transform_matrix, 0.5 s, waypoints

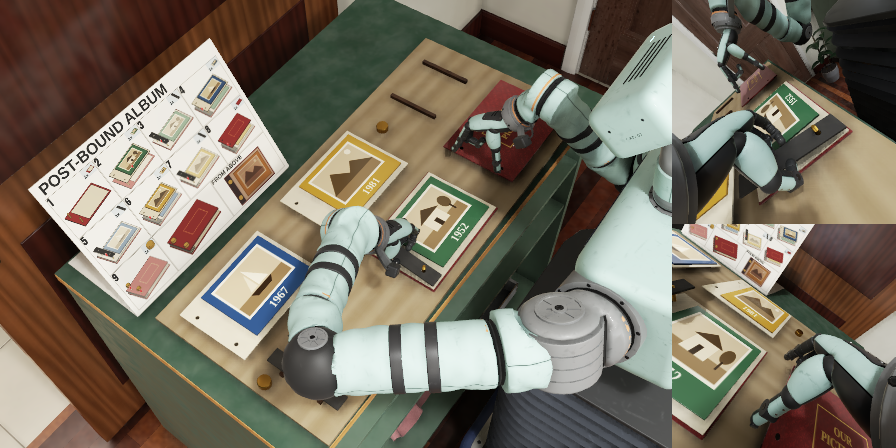R 409 -143 79, 0 25 -97, 100 0 0, 56, tips 13 -8 104, 13 83 106, 6 36 62. L 410 92 35, -13 -1 -99, -1 100 -1, 14, tips 14 -20 91, 15 -56 92, 6 -37 54. Base. Camera -5 711 1226, 38 -42 -82, -80 -60 -6
right matrix: -0.004 1.000 -0.001 0.409 0.969 0.004 0.246 -0.143 0.246 0.000 -0.969 0.079; gripper: 0.056; thumb: 0.013 -0.008 0.104; index: 0.013 0.083 0.106; middle: 0.006 0.036 0.062
left matrix: -0.992 -0.007 -0.127 0.410 -0.006 1.000 -0.010 0.092 0.128 -0.009 -0.992 0.035; gripper: 0.014; thumb: 0.014 -0.020 0.091; index: 0.015 -0.056 0.092; middle: 0.006 -0.037 0.054
base: 0.000 0.000 0.000

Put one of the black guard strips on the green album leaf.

right matrix: 0.003 1.000 0.010 0.409 0.968 -0.006 0.253 -0.143 0.253 0.009 -0.968 0.079; gripper: 0.055; thumb: 0.013 -0.009 0.104; index: 0.013 0.087 0.104
left matrix: -0.992 -0.007 -0.127 0.410 -0.005 1.000 -0.010 0.092 0.127 -0.009 -0.992 0.033; gripper: 0.000; thumb: 0.014 -0.024 0.089; index: 0.016 -0.052 0.091
base: 0.000 0.000 -0.001
